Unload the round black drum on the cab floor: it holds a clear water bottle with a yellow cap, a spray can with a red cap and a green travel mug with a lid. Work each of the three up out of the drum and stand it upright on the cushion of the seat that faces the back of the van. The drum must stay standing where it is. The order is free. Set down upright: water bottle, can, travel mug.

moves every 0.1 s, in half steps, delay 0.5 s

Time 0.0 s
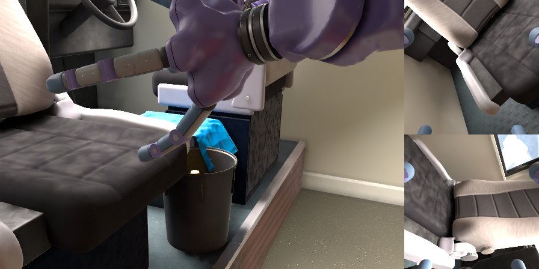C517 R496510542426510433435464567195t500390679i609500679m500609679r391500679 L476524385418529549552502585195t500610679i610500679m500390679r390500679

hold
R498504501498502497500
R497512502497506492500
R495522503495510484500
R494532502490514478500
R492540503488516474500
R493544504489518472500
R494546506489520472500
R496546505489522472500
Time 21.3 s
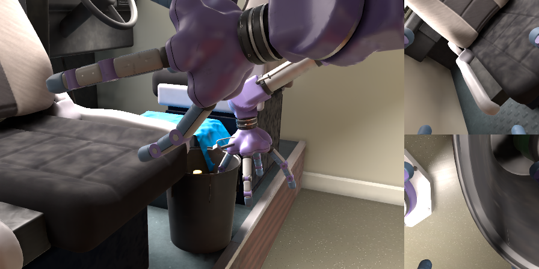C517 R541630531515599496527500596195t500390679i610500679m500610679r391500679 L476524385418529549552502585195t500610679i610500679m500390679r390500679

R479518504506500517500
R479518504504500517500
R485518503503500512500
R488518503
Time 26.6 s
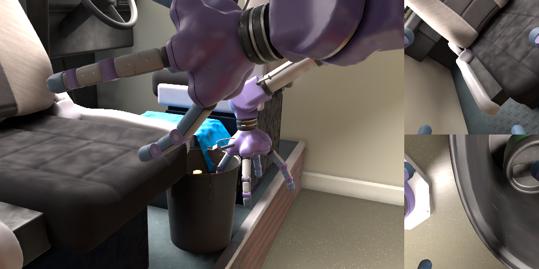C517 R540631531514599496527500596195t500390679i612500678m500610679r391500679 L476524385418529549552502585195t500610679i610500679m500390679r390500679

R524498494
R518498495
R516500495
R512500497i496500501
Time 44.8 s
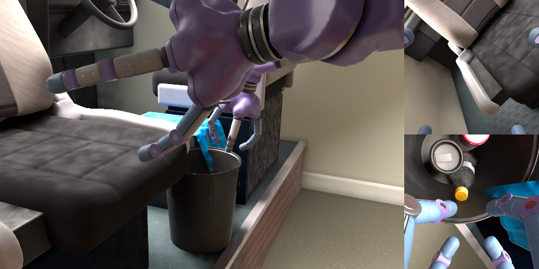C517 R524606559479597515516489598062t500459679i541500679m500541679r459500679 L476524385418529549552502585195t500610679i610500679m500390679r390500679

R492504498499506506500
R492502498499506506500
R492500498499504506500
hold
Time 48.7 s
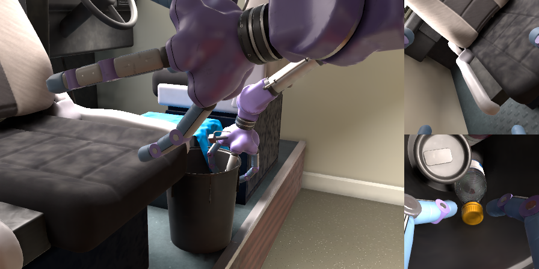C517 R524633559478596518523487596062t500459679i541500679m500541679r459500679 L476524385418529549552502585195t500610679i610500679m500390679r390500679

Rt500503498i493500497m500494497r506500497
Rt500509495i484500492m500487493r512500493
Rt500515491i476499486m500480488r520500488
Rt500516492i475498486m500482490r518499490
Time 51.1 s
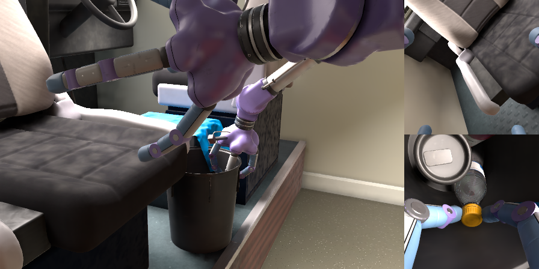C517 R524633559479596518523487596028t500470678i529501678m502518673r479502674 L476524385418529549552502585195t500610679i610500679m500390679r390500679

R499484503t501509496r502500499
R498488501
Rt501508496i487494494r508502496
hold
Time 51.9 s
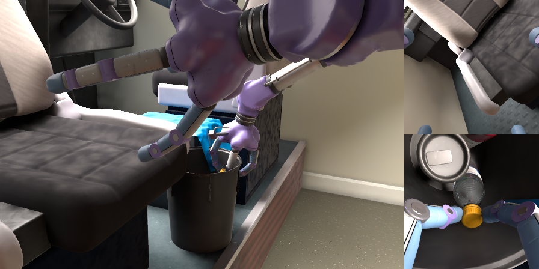C517 R524630559479596518523487596028t500471678i529502678m500518673r475499677 L476524385418529549552502585195t500610679i610500679m500390679r390500679

R498486501497502499500
R500484500t501507497i486493493r498501501
R498486501497500499500
R500488500
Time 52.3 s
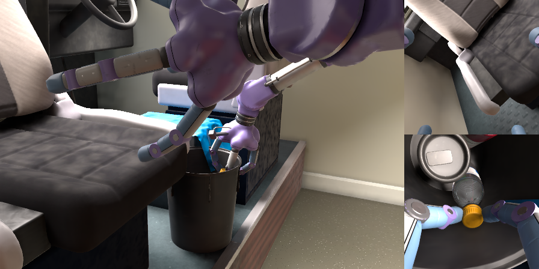C517 R524630559479596518523487596027t500471677i530502679m500518673r481500674 L476525385418529549552502585195t500610679i610500679m500390679r390500679

R498486501499500498500t501507497i487493493r501499499
R500486500t501507497m499502501
R498486501497500499500t501507497m501500500
R500486500r499501500
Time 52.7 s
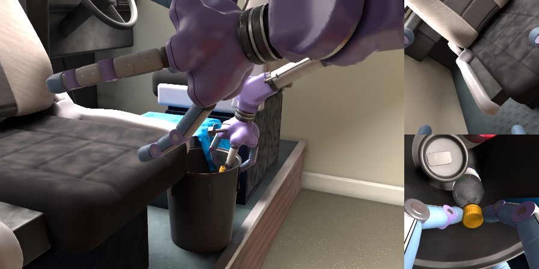C517 R524627559480596517524488596027t500471677i530502679m500518673r481501674 L476524385418529549552502585195t500610679i610500679m500390679r390500679

R500486500497500499500
R500488500t501507496i487492493m499501500r501500500
R501488502t501507496r502498499
R500486500497500499500
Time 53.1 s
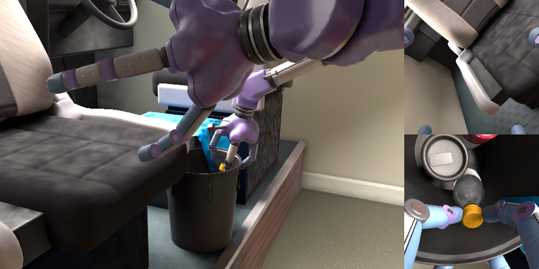C517 R524625559481597516523489597028t500471678i530502679m499518674r480501674 L476525385418529549552502585195t500610679i610500679m500390679r390500679

R500486500t501508497m501498499r499500500
R498486501497500499500
R500486500
R498486501499500498500t501508497i488492494m499501501r503499499
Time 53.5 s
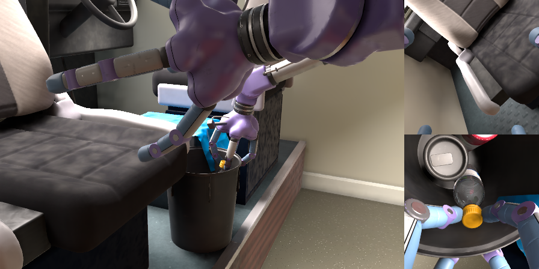C517 R524623559482597514523491597029t500471678i529501679m500519674r479502674 L476524385418529549552502585195t500610679i610500679m500390679r390500679

R500486500499500498500
R498486501497500499500t501508496m501499499r501500500
R500488500
R498486501497500499500t501508496m500500499
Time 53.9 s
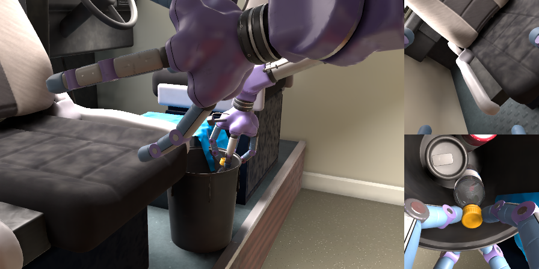C517 R524620559482598512523492597029t500470678i529501678m499519674r479501674 L476524385418529549552502585195t500610679i610500679m500390679r390500679

R500484500
R498484501497500499500
R500486500
R498484501499500498500
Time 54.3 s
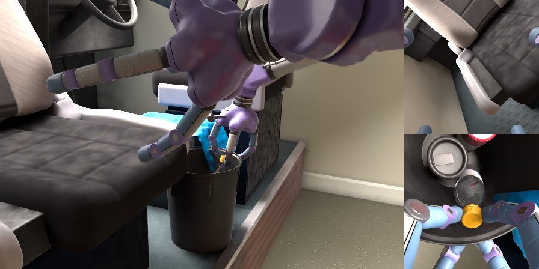C517 R524618559483598511523493597029t500471678i529501678m499519674r479502674 L476524385418529549552502585195t500610679i610500679m500390679r390500679

R500484500499500498500t501508497i488492495m502498500r504500498
R500484500497500499500
R500486500497500499500
R500486500497500499500
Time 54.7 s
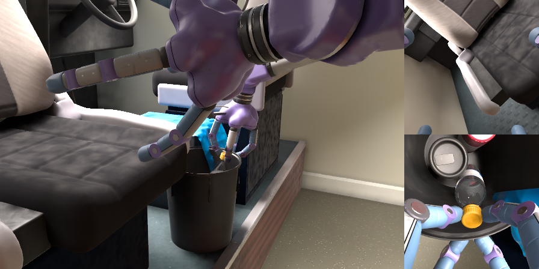C517 R524616559484598509523495597031t500470678i529501678m498521674r478502675 L476524385418529549552502585195t500610679i610500679m500390679r390500679

R500486500t501508496r504497498
R500486500497500499500
R500488500496500498500t501508496i488493494m501498499r502497499
R498486501
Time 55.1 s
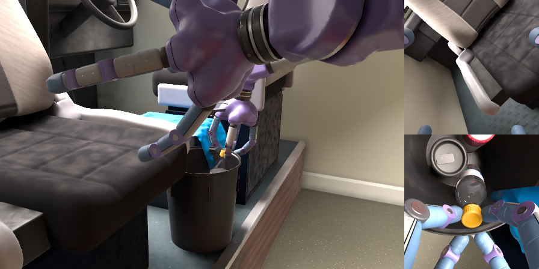C517 R524613559485599508523495597031t500470678i529501679m499521675r478503675 L476524385418529549552502585195t500610679i610500679m500390679r390500679

R501488502
R503492501
hold
R500498500
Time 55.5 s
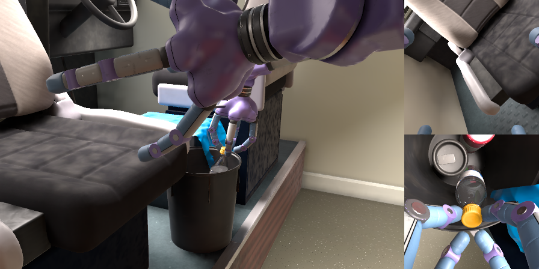C517 R524611559486599507523497597030t500470678i529501679m500519674r479503675 L476524385418529549552502585195t500610679i610500679m500390679r390500679

hold
hold
R498496501498504501500t501512494i485493492m500498498r503500498
R496494500497508502500t501512494m500497498
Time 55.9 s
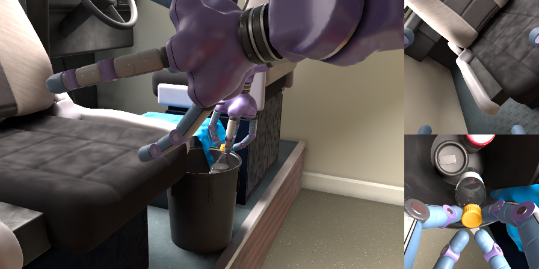C517 R524609559487599505522498597028t500470678i529501679m500518674r481500674 L476524385418529549552502585195t500610679i610500679m500390679r390500679

R494494502495510503500t501511495
R496494500495510503500t501509495i486492493
R496494500495510503500t501509496i486491493
R493494500495510503500
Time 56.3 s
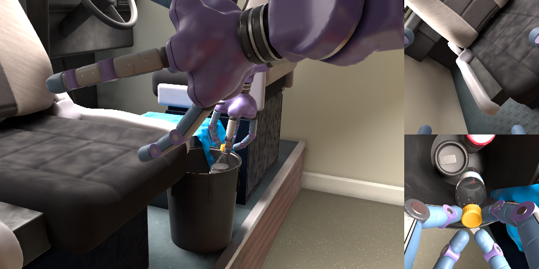C517 R524609559487599505523498597028t500470678i529501679m500518674r481500674 L476524385418529549552502585195t500610679i610500679m500390679r390500679

R493494500496510505500
R494494502496510505500
R496494500496510505500
R494496502495508503500
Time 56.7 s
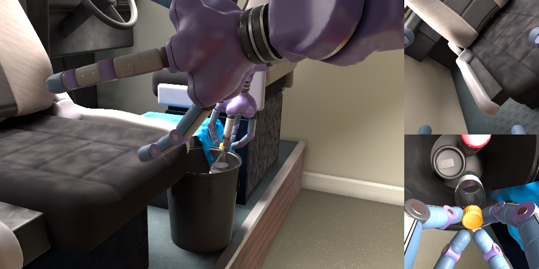C517 R523608560485599503529501596024t500472678i529502678m500516672r483500672 L476524385418529549552502585195t500610679i610500679m500390679r390500679

R494496502495508503500
R494494502496510505500
R493492500496510505500
R493494500496510505500
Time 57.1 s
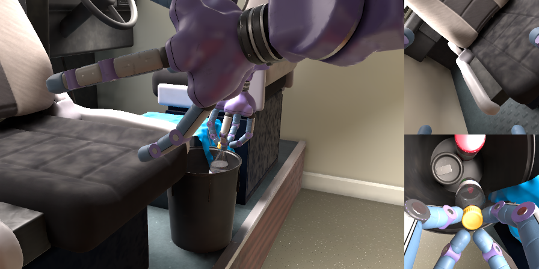C517 R522607560483599502536505593024t500471678i529502678m500515672r483500672 L476524385418529549552502585195t500610679i610500679m500390679r390500679

R494494502495510503500
R496494500495510503500
R494494502496510505500
R493496500496508505500
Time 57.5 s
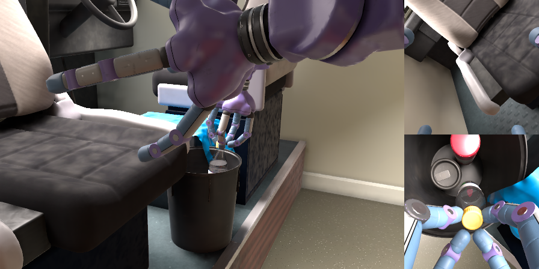C517 R520606560481598500542509591024t500472678i529502678m500515672r484500672 L476524385418529549552502585195t500610679i610500679m500390679r390500679

R494494499495508503500
R493494500495510503500
R493496500496510505500
R494496499499510506500
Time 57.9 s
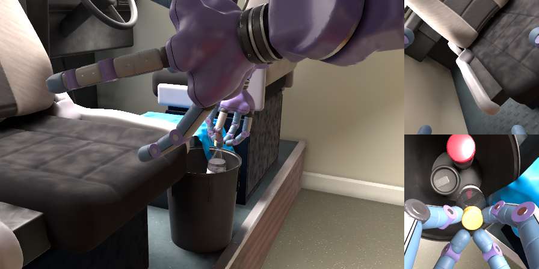C517 R519605560478598498548513587024t500471678i529502678m500515672r484500672 L476524385418529549552502585195t500610679i610500679m500390679r390500679

R494498499499510506500
R493500497499510506500
R493500497500510504500
R495500496500510504500
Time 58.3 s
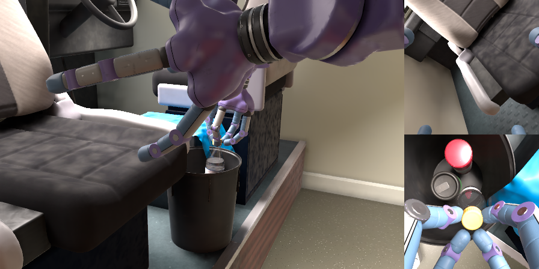C517 R518605560476597496553516583024t500471678i528502678m500515672r484500672 L476524385418529549552502585195t500610679i610500679m500390679r390500679

R493500497500510504500
R494502499500512504500
R494500499500510504500
R494500499500510504500
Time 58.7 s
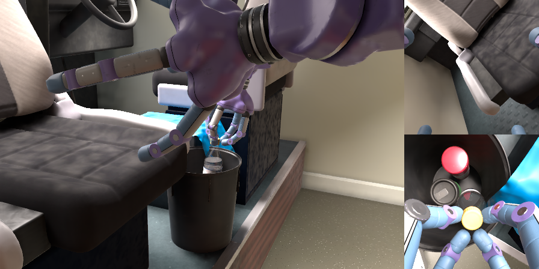C517 R516605560472596497559519579024t500471678i528502678m500515672r484500672 L476524385418529549552502585195t500610679i610500679m500390679r390500679

R493500497502510506500
R495502496502510506500
R495502496500510504500
R493500497500510504500
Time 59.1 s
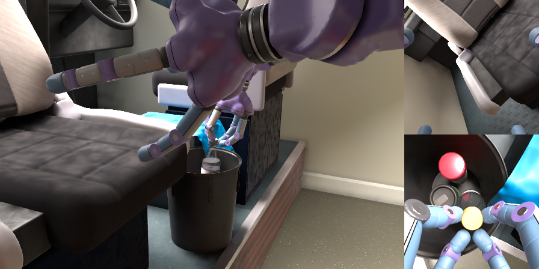C517 R515605559470595500564521574024t500471678i528502678m500515672r484500672 L476524385418529549552502585195t500610679i610500679m500390679r390500679

R493500497500510504500
R493500497500510504500
R493502497502512506500
R495502496502510506500
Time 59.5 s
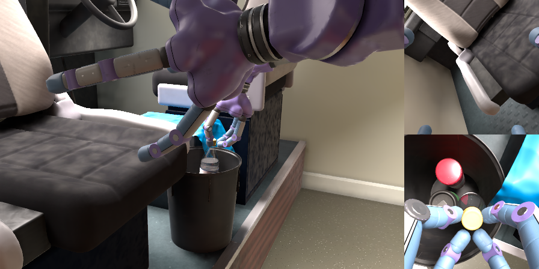C517 R513606559466594503569523569024t500471678i528502678m500515672r484500672 L476524385418529549552502585195t500610679i610500679m500390679r390500679

R495502496500510504500
R492498498500510504500
R492500498500510504500
R493500497502510506500
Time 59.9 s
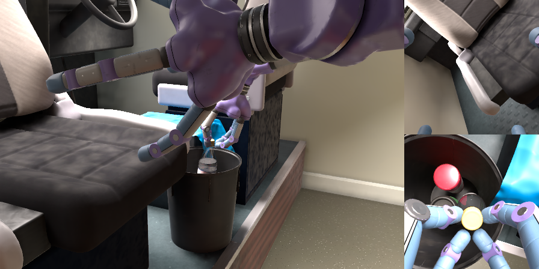C517 R512606558464593505573524564024t500471678i528502678m500515672r484500672 L476524385418529549552502585195t500610679i610500679m500390679r390500679

R493500497502510506500
R495500496500510504500
R493502497500512504500
R493502497500512504500
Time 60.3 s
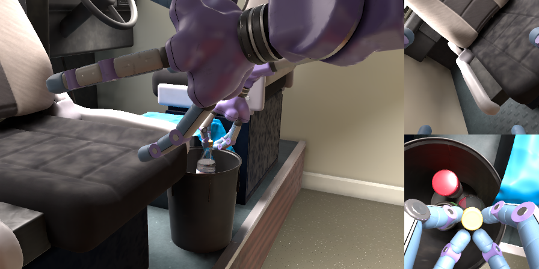C517 R510607558462592508577526558024t500471678i528502678m500515672r484500672 L476525385418529549552502585195t500610679i610500679m500390679r390500679

R493500497500510504500
R493500497502510506500
R493500497502510506500
R495502496500510504500
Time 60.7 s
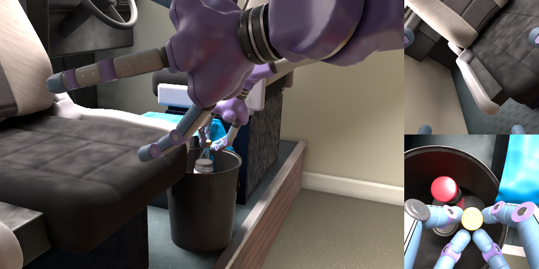C517 R509607557460591512580529553024t500471678i528502678m500515672r484500672 L476524385418529549552502585195t500610679i610500679m500390679r390500679

R493500497500510504500
R493500497502510503500
R493500497500510504500
R495500496500508504500
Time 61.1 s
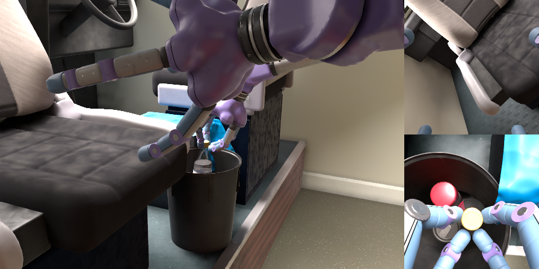C517 R507608557458589515583531546024t500471678i528502678m500515672r484500672 L476524385418529549552502585195t500610679i610500679m500390679r390500679

hold
R499498498501502502500
hold
hold
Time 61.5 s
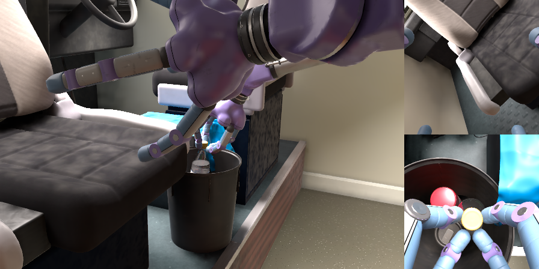C517 R506608556457588519585533540024t500471678i528502678m500515672r484500672 L476524385418529549552502585195t500610679i610500679m500390679r390500679

R500502500500502500500t500514492i484490492m500497498r504500498
R498506501500504500500t500520488i474490485m500488492r513500492
R498508501500506500500t500521488i473489485m500487492r513500492
R500508500500506500500t500520489i472487484m499491495r511500494
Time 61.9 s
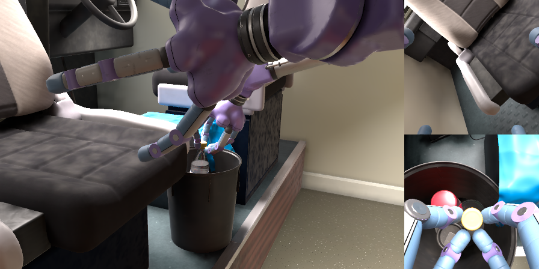C517 R505608556456587521586535537024t500471678i528503678m500515672r484500672 L476524385418529549552502585195t500610679i610500679m500390679r390500679

R502510499499506498500i472485484m500492496r507501496
R497508499500506500500t500519490i473484484r507502496
R497508499500506500500m500493496r508500495
R498508501500506500500
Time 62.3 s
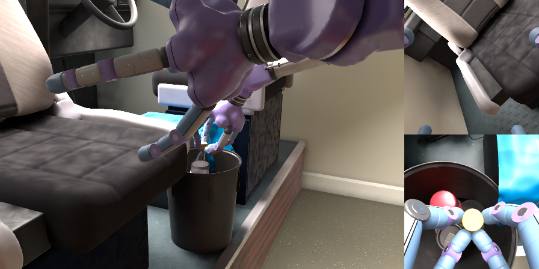C517 R505609556457587521587535535019t500474676i527504677m500512670r488500670 L476524385418529549552502585195t500610679i610500679m500390679r390500679

R498512501500506500500i473483484m500493495r507502495
R496514500500506500500
R494516499m499494496r508501495
R493516500501502502500i473484484m499490494
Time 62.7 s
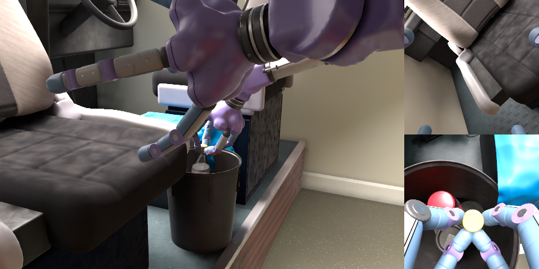C517 R505612556458588523589534531017t500474676i527505677m500511670r490500669 L476525385418529549552502585195t500610679i610500679m500390679r390500679

R494516499502502503500t500519490i471495483m500489494
R493516500
R493516497502502503500
R491512497503500505500t500519490i472492484m501488493r510501494
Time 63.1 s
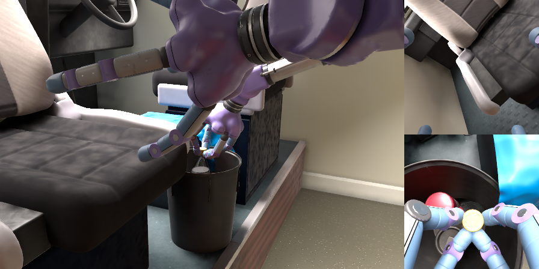C517 R504614556459588525590534527017t500474677i527505677m501511669r491499669 L476524385418529549552502585195t500610679i610500679m500390679r390500679

R494512494503498505500
R492508498503498505500
R493506497503498505500
R493500497503496505500t500519490i474491485m501489493r510501494
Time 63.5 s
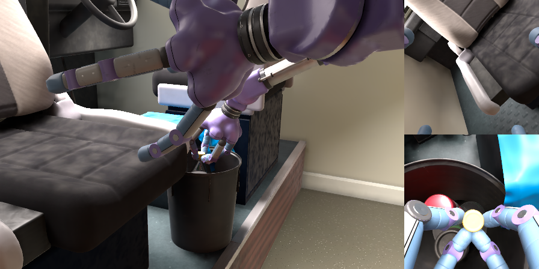C517 R503618556459587526590535526017t500474677i525508676m499511670r490499669 L476524385418529549552502585195t500610679i610500679m500390679r390500679

R498500497500494504500t500518490i475491486m501489494r509501495
R496500498502494506500
R496500498502496506500t500518491i476491487m502491495r508501496
R496500498503496505500t500517491i477491487
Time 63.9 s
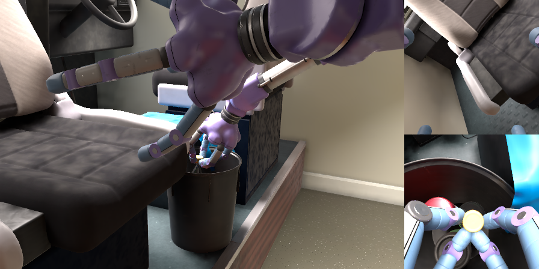C517 R502621556456586528589537528017t500474678i523509676m499511670r489499670 L476524385418529549552502585195t500610679i610500679m500390679r390500679

R496500498503496505500i478491488m502492496r507501496
R494500499502494506500t500516492i479491489m502493497r506501497
R494500499500494504500t500515492m502494497
R496500500502494503500t500515493i480491490m501494498r505501498
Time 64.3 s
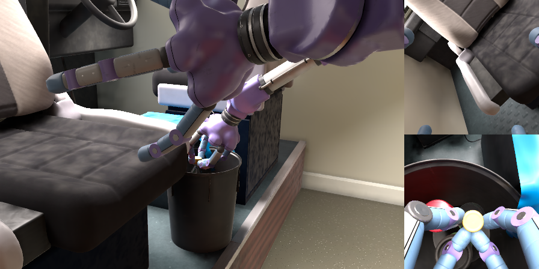C517 R500621555453584527587539531017t500474678i523509677m498511671r489499670 L476524385418529549552502585195t500610679i610500679m500390679r390500679

R496500498502494503500t500514493i481491491m501495498r504501499
R495498496500494504500i482491491m501496499r503501499
R495498496500494504500t500513494i483492492m502497500r502501500
R495498496502494503500t500512494i485492493m502499500r501501500
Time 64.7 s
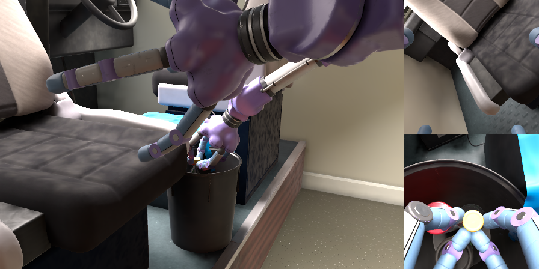C517 R500622555450582527585541535018t500474678i524509677m499511671r489499671 L476524385418529549552502585195t500610679i610500679m500390679r390500679

R495498496501494502500t500511495i486492494m502500501r499501501
R494496494499494503500t500507497i491492496m502504503r495501503
R495498496499494503500t500505498i494492498m502508505r491501505
R497498495501494502500t500504498i494492498
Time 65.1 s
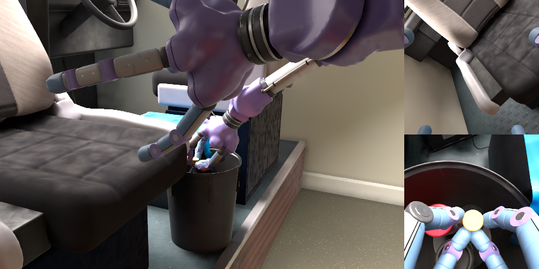C517 R498622554447581525582542538018t500474679i524508678m498511672r488499671 L476524385418529549552502585195t500610679i610500679m500390679r390500679

R495498496501494502500i496493498m501504501
R497498495501494502500t500504498m500504501r497500501
Rt500504498
Rt500505498i494494498m500501501
